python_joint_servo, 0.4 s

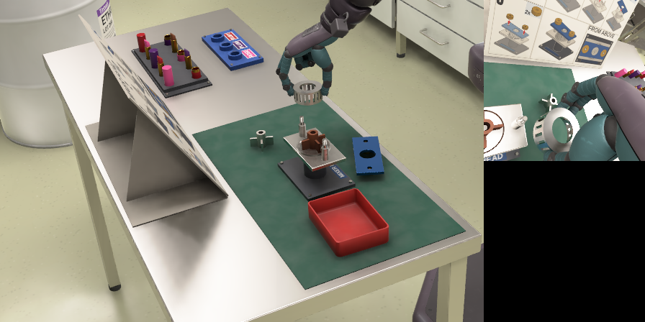R joints -4 15 -7 113 -44 29 71, 525 -76 152, 0 0 -100, 77 -64 0, 49, tips 15 13 124, 24 76 125, 7 77 125, -10 41 58, -21 41 53. Torso joints 671. Base. Camera 1104 1179 903, -27 -79 -55, -92 38 -10
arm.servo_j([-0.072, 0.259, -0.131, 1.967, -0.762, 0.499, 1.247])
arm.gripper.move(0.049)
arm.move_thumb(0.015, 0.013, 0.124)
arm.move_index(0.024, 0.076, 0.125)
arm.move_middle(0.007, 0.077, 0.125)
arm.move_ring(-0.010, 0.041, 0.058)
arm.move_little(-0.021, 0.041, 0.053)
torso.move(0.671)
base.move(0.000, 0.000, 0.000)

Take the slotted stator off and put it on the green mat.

arm.servo_j([-0.106, 0.382, -0.302, 2.038, -0.929, 0.361, 1.519])
arm.gripper.move(0.034)
arm.move_thumb(0.016, 0.035, 0.120)
arm.move_index(0.023, 0.065, 0.123)
arm.move_middle(0.006, 0.064, 0.122)
arm.move_ring(-0.010, 0.041, 0.057)
arm.move_little(-0.021, 0.042, 0.051)
